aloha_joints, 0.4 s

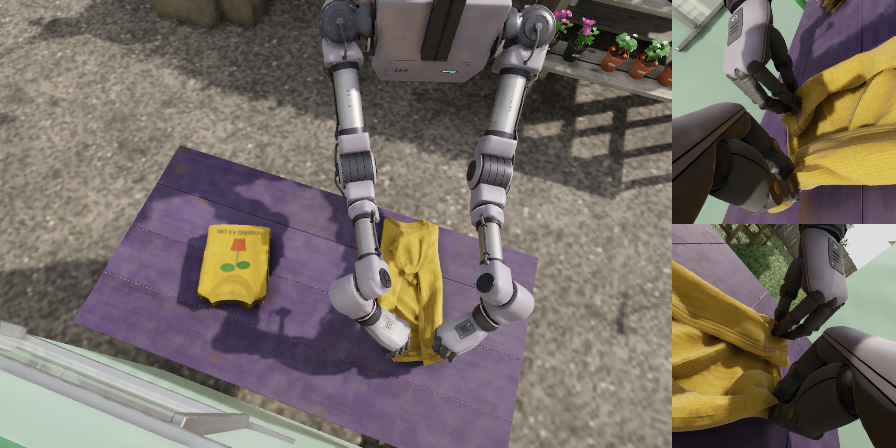R joints 51 -9 53 31 -72 -70, 716 -67 56, 28 8 -96, 33 93 17, 0, tips 14 38 125, 21 52 126, 5 54 127, -11 47 122, -28 48 109. L joints 52 -10 50 30 -70 -70, 721 55 56, 28 -7 -96, -33 93 -17, 0, tips 13 -38 125, 21 -52 126, 5 -52 127, -11 -47 122, -28 -48 109. Torso joints 391. Base. Camera 885 -218 1138, -41 0 -91, -3 100 1
[0.905, -0.178, 0.878, 0.530, -1.229, -1.220, 0.00, 0.013, -0.038, 0.125, 0.021, -0.052, 0.126, 0.005, -0.052, 0.127, -0.011, -0.047, 0.122, -0.028, -0.048, 0.109, 0.882, -0.158, 0.926, 0.546, -1.263, -1.216, 0.00, 0.014, 0.038, 0.125, 0.021, 0.052, 0.126, 0.005, 0.054, 0.127, -0.011, 0.047, 0.122, -0.028, 0.048, 0.109, 0.391, 0.000, 0.000, 0.000]

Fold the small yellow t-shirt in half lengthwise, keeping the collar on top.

[0.793, -0.171, 1.164, 0.591, -1.331, -1.257, 0.00, 0.019, -0.070, 0.110, 0.020, -0.035, 0.118, 0.005, -0.039, 0.120, -0.010, -0.047, 0.122, -0.029, -0.049, 0.109, 0.779, -0.150, 1.196, 0.607, -1.351, -1.242, 0.00, 0.021, 0.082, 0.101, 0.019, 0.027, 0.113, 0.005, 0.039, 0.119, -0.011, 0.047, 0.122, -0.029, 0.048, 0.109, 0.391, 0.000, 0.000, 0.001]
